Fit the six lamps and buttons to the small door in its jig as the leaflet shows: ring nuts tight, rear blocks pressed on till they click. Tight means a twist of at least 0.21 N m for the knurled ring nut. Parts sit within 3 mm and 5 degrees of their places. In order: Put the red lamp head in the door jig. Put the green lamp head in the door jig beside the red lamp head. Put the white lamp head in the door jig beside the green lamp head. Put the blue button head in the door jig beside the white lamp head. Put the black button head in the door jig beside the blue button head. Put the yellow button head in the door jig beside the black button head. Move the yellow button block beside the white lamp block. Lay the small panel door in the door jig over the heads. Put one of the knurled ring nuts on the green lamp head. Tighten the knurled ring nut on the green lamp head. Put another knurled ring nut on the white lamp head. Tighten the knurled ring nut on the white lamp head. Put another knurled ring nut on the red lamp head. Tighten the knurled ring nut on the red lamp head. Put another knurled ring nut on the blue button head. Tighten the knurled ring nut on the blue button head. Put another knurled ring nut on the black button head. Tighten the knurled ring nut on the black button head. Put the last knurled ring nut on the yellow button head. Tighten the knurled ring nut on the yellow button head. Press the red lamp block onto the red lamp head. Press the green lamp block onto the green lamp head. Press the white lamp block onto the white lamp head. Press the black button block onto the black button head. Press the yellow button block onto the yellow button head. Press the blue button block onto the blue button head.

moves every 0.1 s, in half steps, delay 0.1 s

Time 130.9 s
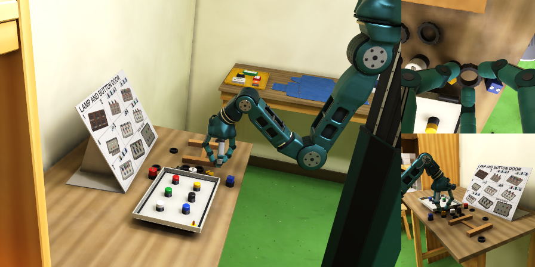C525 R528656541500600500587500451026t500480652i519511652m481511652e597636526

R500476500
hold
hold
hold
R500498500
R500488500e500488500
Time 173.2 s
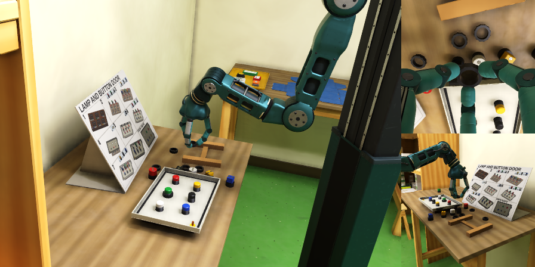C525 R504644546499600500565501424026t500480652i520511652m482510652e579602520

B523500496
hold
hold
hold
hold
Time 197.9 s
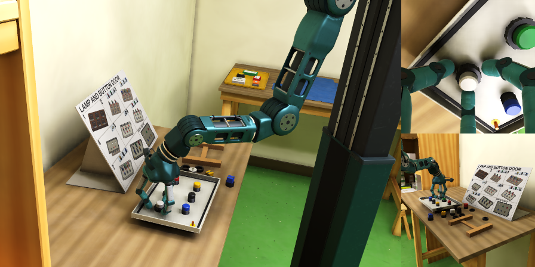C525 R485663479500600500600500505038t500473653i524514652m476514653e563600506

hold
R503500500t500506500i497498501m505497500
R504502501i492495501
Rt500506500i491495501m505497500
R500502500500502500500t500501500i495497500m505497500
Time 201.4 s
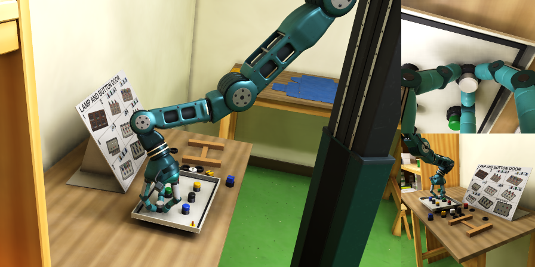C525 R485663479500600501418499557021t500482651i516509651m483510651e532584503

R501508501500576500500t500524486i469482476m531482477
R501508501500576500500
R501508501500576500500t500522487i471483478m529483479
R503508500500576500500i470483478
R503508500500578500500t500523487m529483478
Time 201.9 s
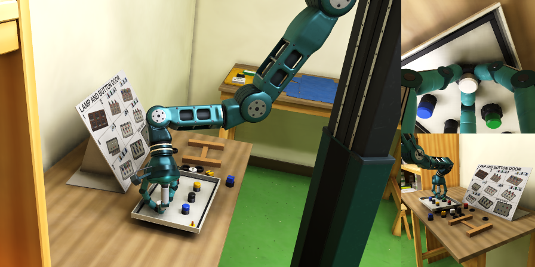C525 R485664479500600500476500597017t500483650i515509651m485509651e544593508

R503510500500578500500m530483478
R503510500500578500500
R503510500500578500500i470482477
R503510500500580500500
R503510500501580499500
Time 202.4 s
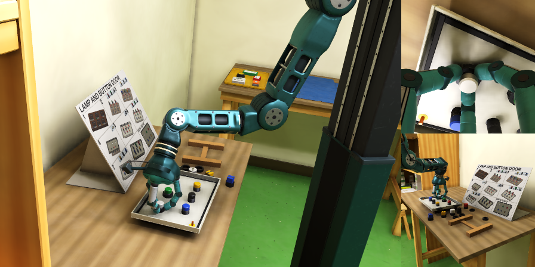C525 R485664479500600499542501591018t500483650i515509651m485509650e557598509

R503512500501580499500
R504512501501576499500
R503512500500550500500
R503512500501522499500t500524486
Rt500525485i468481475m531482476
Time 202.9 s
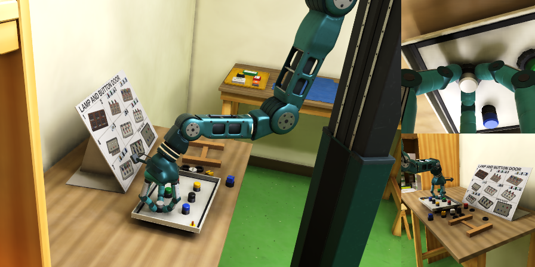C525 R485664479499600499586501551018t500483650i515509651m485508650e563600509

Ri466480474
Rt500526484m532482475
Rm531482476
Rt500526485
Rt500520489i474485482m525485483
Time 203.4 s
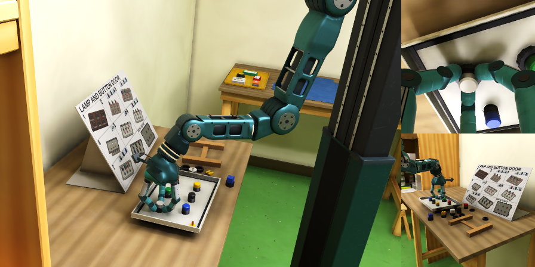C525 R485664479499600500588501548018t500482650i515509650m485509650e563600509

Rt500507498i491495496m508495496
Rt500499500i501500500m499500500
Rt500498500i503501500m498501500
R501510501t500495501i505503501m495503501
R501504501t500490501i509505501m491505501
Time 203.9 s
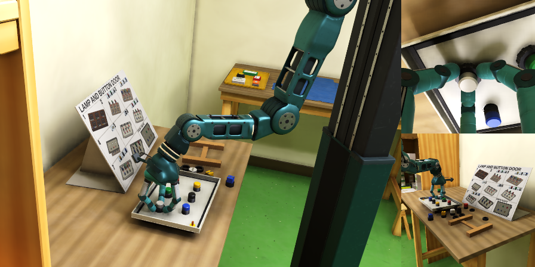C525 R486663479499600500588501547024t500479651i518510651m483510650e563600509

R501496501t500489501i511506501m490506501
R500484500t500490501i511506501m490506501
R497470500501498501500i507504501
R493462507514488505500i502501501m497501501
R488460513529474510500
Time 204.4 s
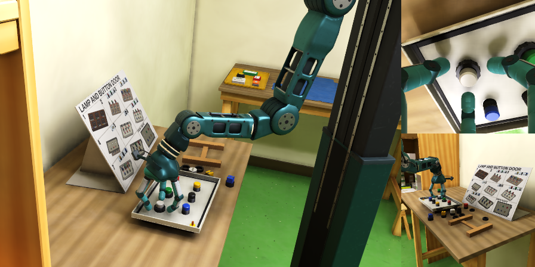C525 R486660479500600500588500548051t500467652i530517652m471517652e564600509

R480464522547456514500
R473472532566442514500
R472478537573434513500
R475484539574430511500
R478490542574428505500
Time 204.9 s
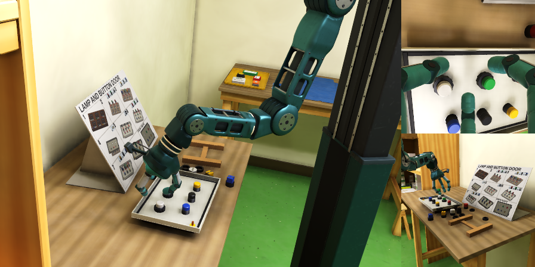C525 R479651488479588542561478576052t500466652i530517653m470517653e562599505

R481494545574426500500
R481496547571426497500
R484500550569426493500
R487500553569424487500
R490502556570424483500
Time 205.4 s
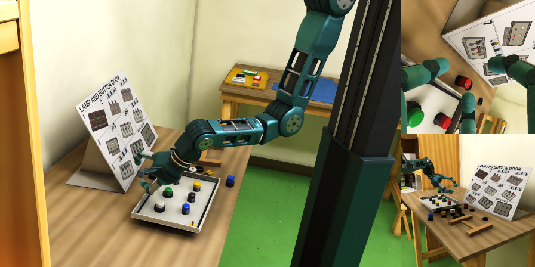C525 R473648501439550562507426567052t500466652i530517653m470517653e567601507

R492502556567424477500
R494502557565424473500
R495500558562424471500
R497502557559424465500
R498502555558424461500
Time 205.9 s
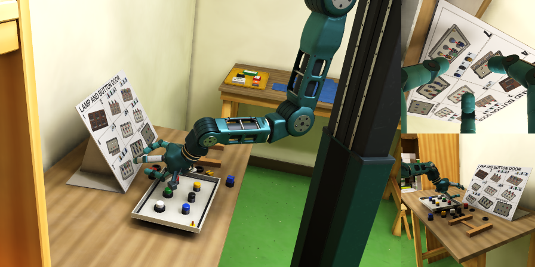C525 R470648516413536532461408499052t500466652i530517653m470517653e577602514

R501504555556424457500
R502504557555426452500
R504506555550428448500
R508510553547426443500
R509514552544428440500
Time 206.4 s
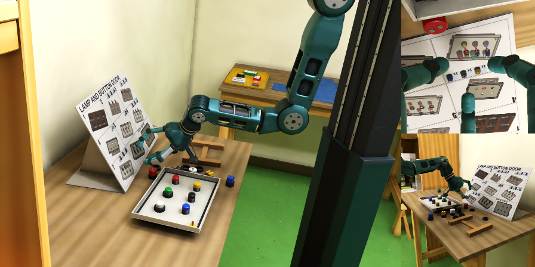C525 R471650530425566496457447427052t500466652i530517653m470517653e572602516

R511516551541430437500
R513520548537434436500
R513524542532442442500
R511526535526452448500
R511528524517464461500
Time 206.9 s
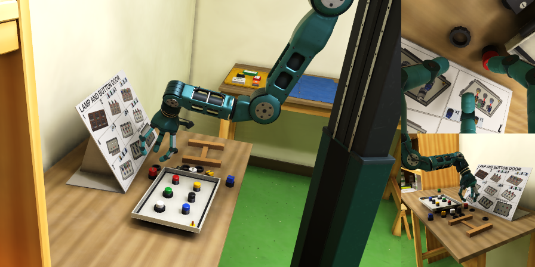C525 R475656544478597493498493400052t500466652i530517653m470517653e553597520

R508528515510476474500
R506518508507488487500
R501506501
hold
hold
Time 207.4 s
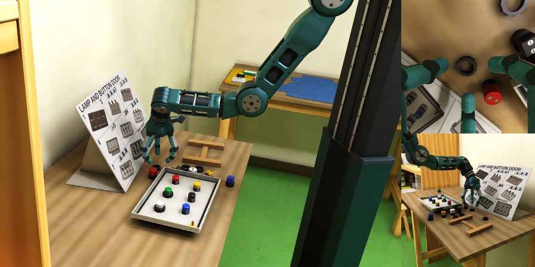C525 R478662548501600501517500402052t500466652i530517653m470517653e545593521

R494510497499500501500
R490524496
R491530498499500501500
R497532500
R500528500
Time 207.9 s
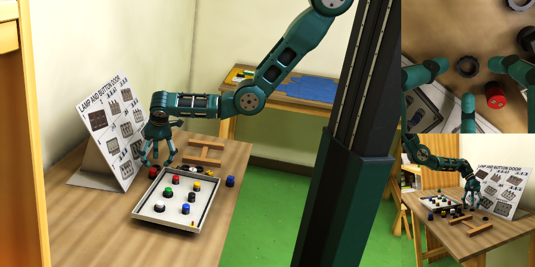C525 R476666547500600500517500402052t500466652i530517653m470517653e543592521

R501522499
R501512499
hold
Ri499500500
hold
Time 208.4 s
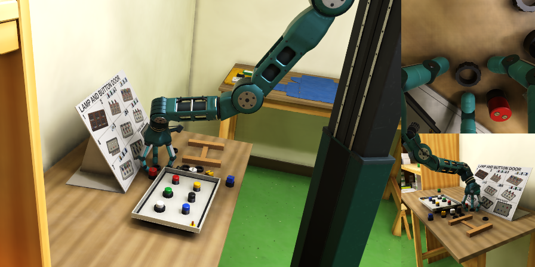C525 R476670547500600500517500402052t500466652i530517652m470517652e541591521

Rt500502500i498499500m503499500
R500502500t500507500i493496500m507496500
R500500500t500511500i490494500m510494500
Rt500511500i490494500m511494500
Rt500511500i490494500m511494500
Rt500511500i490494500m511494500
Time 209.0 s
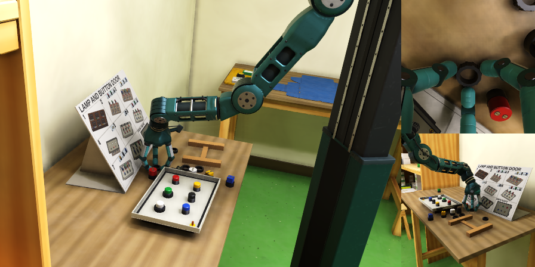C525 R476670547500600500517500402030t500477652i521512653m480512653e542592521

R501500501t500500499i498499499m502499499
R501500501t500503497i494496495m506496495
R500498500t500506495i489494493m511494492
R500492500t500508496
R500486500m510494495
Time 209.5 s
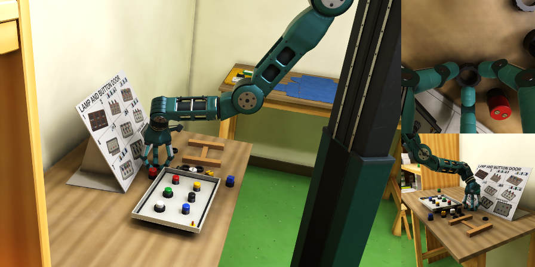C525 R476669547500600500517500402026t500479652i519511652m482510652e542592521

R501476499
R500466500
R500464500
R500466500
R500480500
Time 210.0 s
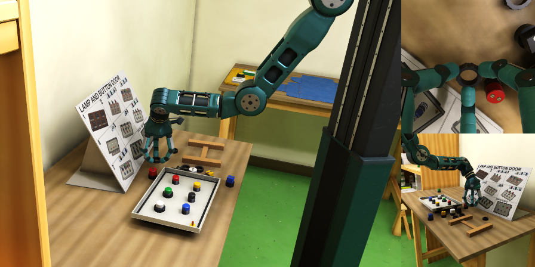C525 R476662547499600500517500402026t500479652i519511652m482510652e544593521

hold
hold
R500478500500498500500
R500456497500494500500
R502444489500476500500
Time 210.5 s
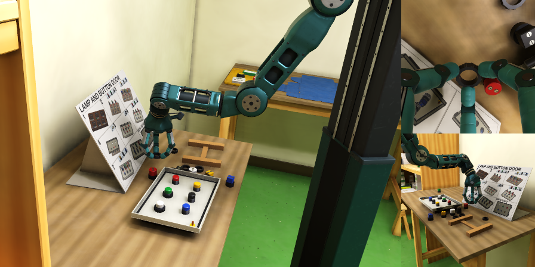C525 R476657547500600500518500402026t500479652i519511652m482510652e545593521

R506444479500458500500
R509456473500448500500
R507468471500446500500
R506480479500456500500
R504490487500468500500
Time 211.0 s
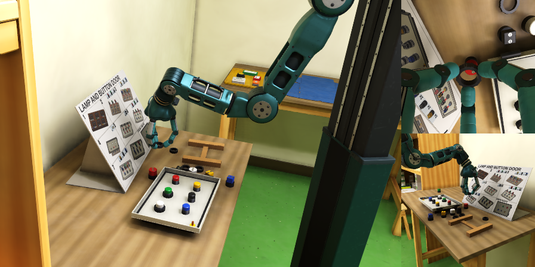C525 R478645541500600500556500417026t500479652i519511652m482510652e552597519

R501496493500482500500
hold
R500500500
hold
B499500501
B493500511
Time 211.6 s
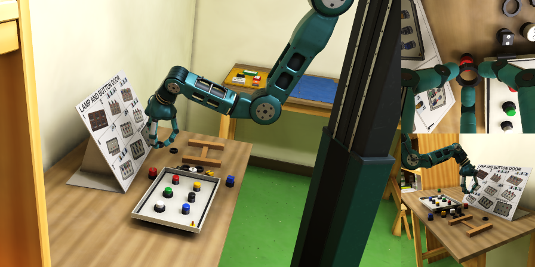C525 R478644540500600500565500424026t500479652i519511652m482510652e555598519

B483500529
B474499545
R507496498 B469499552
B472499547
R503498500 B480499533
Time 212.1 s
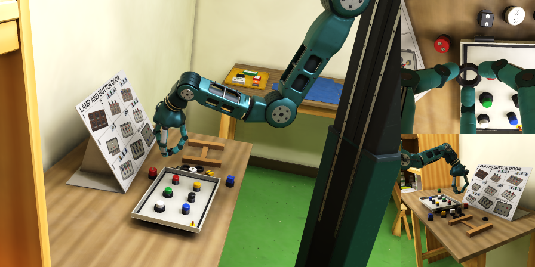C525 R488644526500600500575500433026t500479652i519511652m482510652e565598516

Ri490493495m509494496 B492500514
R489506503i490493495m509494496
Ri490493495m509494496
R496502499i490493495m509494496
Ri490493495
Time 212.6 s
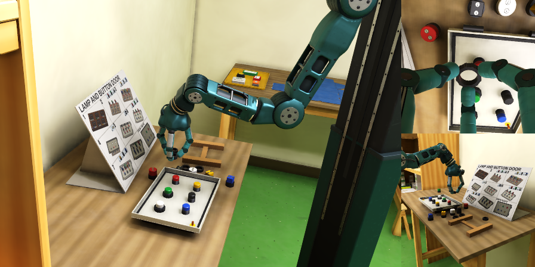C525 R490645522500600500577500437026t500479652i519511652m482510652e570598515

Ri490493495
Ri491493495m509494495
Ri491493495m509494495
Ri491493495m509494495
Ri491493496m509494496
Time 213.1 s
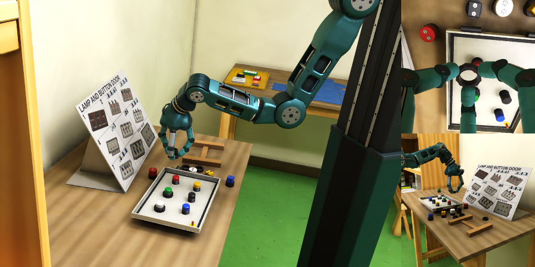C525 R491644523499600500577500436026t500479652i519511652m482510652e570598515

R501500499500496500500i491493496m509494496
R507502493500484500500i491493496m509494496
R509508487500470500500i491493495m509494496
R512516478500454500500i491493495m509494496
R514522473500446500500i491493495m509494496
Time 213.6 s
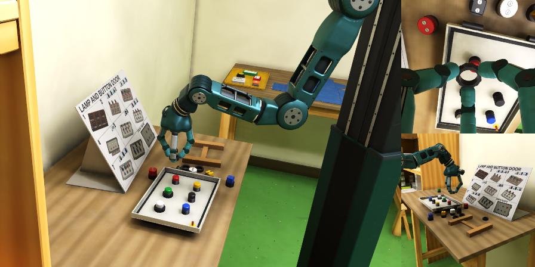C525 R492645520500600500587500450026t500479651i519511652m482511652e572598515

R512524475500450500500i491493496m509493496
R509528481500460500500i491493496m509493496
R507530490500476500500i491493496m509493496
R504526496i491493496m509493496
R501516499i491493496m509493496
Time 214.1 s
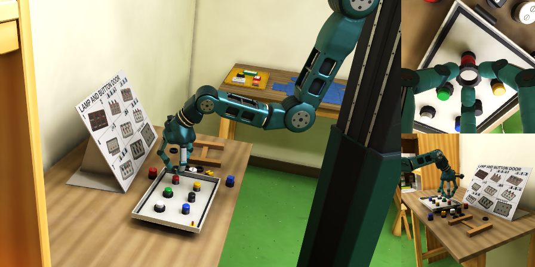C525 R495653515500600501599500484026t500479651i519511652m482510652e578600515

R499506499497500500500i491492495m509493495
Ri491492495m509493495
Ri491492495m509493495
Ri491492496m509493496
Ri491492496m509493496
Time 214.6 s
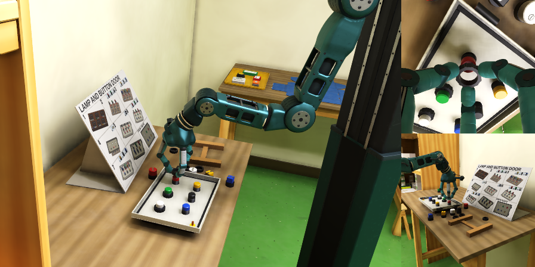C525 R495654515500600500599500484026t500479652i519511652m482510652e578600515

R499498501i491492496m509493496
Ri491492495m509493495
Ri491492495m509493495
Ri491492495m509493495
Ri491492496m509493496
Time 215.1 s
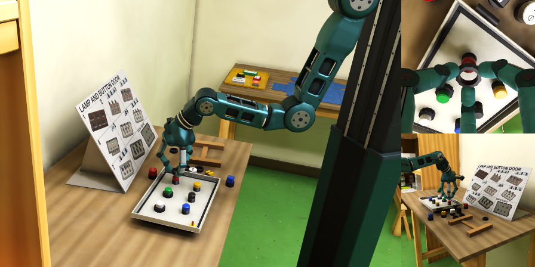C525 R495654515500600500599500484026t500479652i519511652m482510652e578600515

Ri491492496m509493496
R501504501i491492495m509493495
R500510503501500501500i491492495m509493495
R500516503i491492495m509493495
R500518500i491492495m509493495
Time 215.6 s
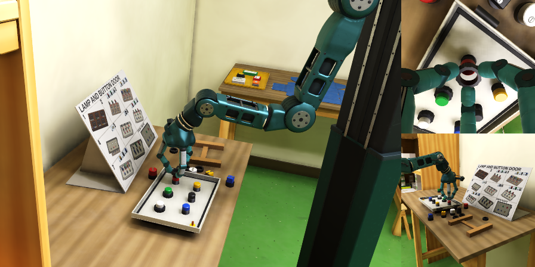C525 R495655516500600500599500484026t500479652i519511652m482510652e578600515

R500518500i491492495m509493495
R500518500i491492495m509493495
R500516500i491492496m509493496
R500516500i491492496m509493496
R500514500i491492496m509493496
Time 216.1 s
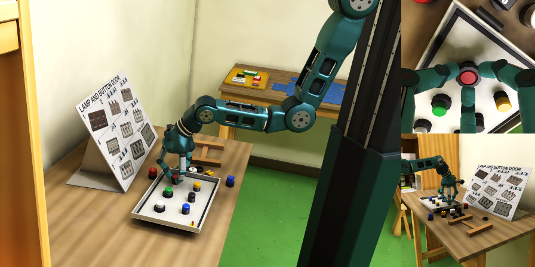C525 R495660516500600500599500484026t500479652i519511652m482510652e578600515

R500512500i491492495m509493495
Ri491492495m509493495
R500502500i491492495m509493495
Ri491492495m509493496
Ri491492495m509493496
Ri491492495m509493496
Ri491492495m509493495
R500500500500510500500i491492495m509493495
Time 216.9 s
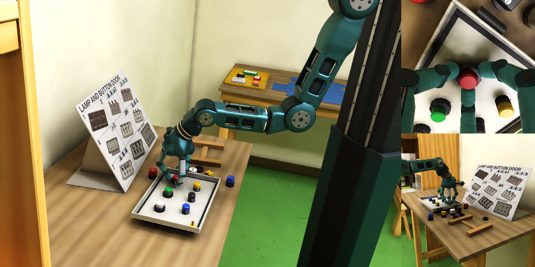C525 R494662516499600500599501484026t500479652i519511652m482511652e578600515

R500500500501544499500i491492496m509492496
R500500500501578499500t500508497i492492496m509493496
R500500500500596500500i492492496m509493496
R501500499499606501500i492492495m509492495
R501502499500612500500i492492495m509492495
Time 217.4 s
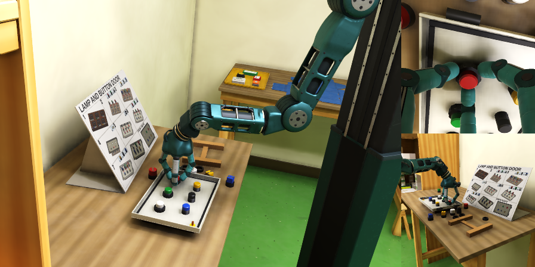C525 R494662516500600500579500438026t500479652i519511652m482511652e573599513

R501502499500614500500i492492496m509492496
R501500499500614500500i492492496m509492496
R501500499500614500500i492492496m509492496
R501500499499614499500i492492496m509492495
R500500497499612499500i492492496m509492495
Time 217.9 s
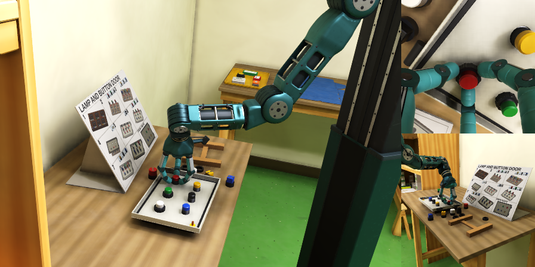C525 R495662516499600500484500401026t500479652i519511652m482511652e556591509

R499500499499612499500i492492496m509492495
R500500500499612499500i492492496m509492495
R500500500499614499500i492492496m509492495
R499500499500614500500i492492496m509492495
R499500499500614500500i492492496m509492495
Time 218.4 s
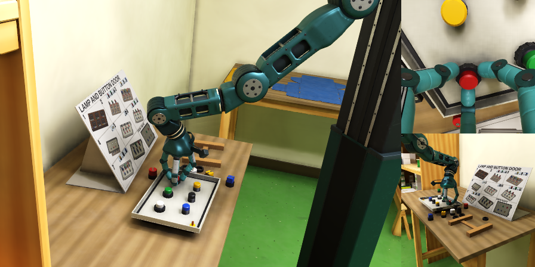C525 R495662516499600500406500466026t500479652i519511652m482511652e539578513

R500500500499614501500i492492496m509492496
R500500500499612501500i492492496m509492495
R500502500497612500500i492492496m509492496
R500502500499612501500i492492496m509492495
R500500500499614501500i492492496m509492495
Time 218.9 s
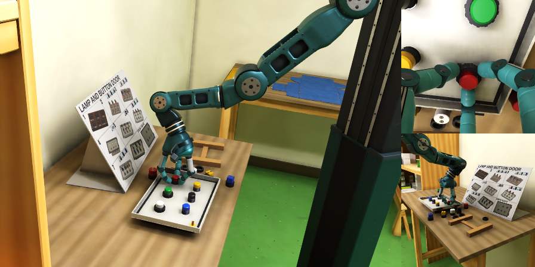C525 R495662516500600501425499566026t500479652i519511652m482511652e543582521

R499502501499614501500i492492496m509492495
R499502501499612501500i492492496m509492495
R500502500501614501500i492492496m509492496
R501502501501614501500i492492496m509492496
R501502501500612503500i492492496m509492496
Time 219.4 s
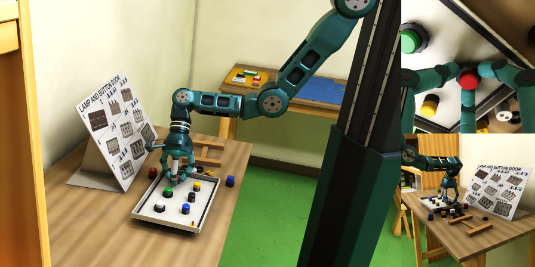C525 R494662516501600501521499598026t500479652i519511652m482511652e562594522

R501502501500612503500i492492496m509492495
R501502501501608501500i492492496m509492495
R501502501501600501500i492492496m509492495
R501502501501580501500i492492495m509492495
R501502501501544501500i491492495m509492495
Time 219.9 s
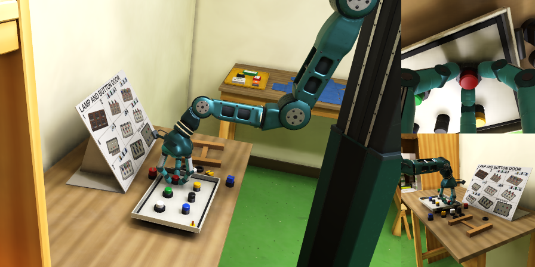C525 R494662516500600500594500533026t500479652i519511652m482511652e577600518

Ri491492495m509492495
Ri492492496m509492495
Ri492492496m509492495
Rt500505498i495495497m505495497
Rt500501500i499499500m501499500
Rt500499500i501500500m499500500
R503500500500498500500t500498500i501501500m499501500
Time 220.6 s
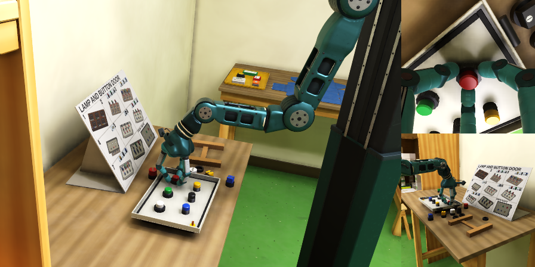C525 R494662516500600500599500515027t500479652i520511652m481511652e578600517

R503502500500482500500t500498500i502501500m498501500
R501502501501448499500t500498500i502501500m498501500
R500500500501418499500t500498500m498501500
R499498499499400499500t500499499
R499500501499390499500
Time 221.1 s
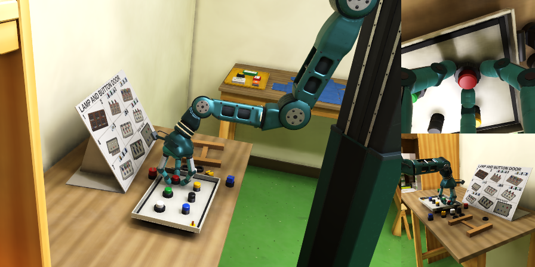C525 R495663516501600501583499556034t500475652i522513652m479512652e576600518

R497498503500386500500m498501500
R496498502500386500500t500499501i501501500
R497500500499386499500
R499500501499386499500t500499501
R499498501500388497500
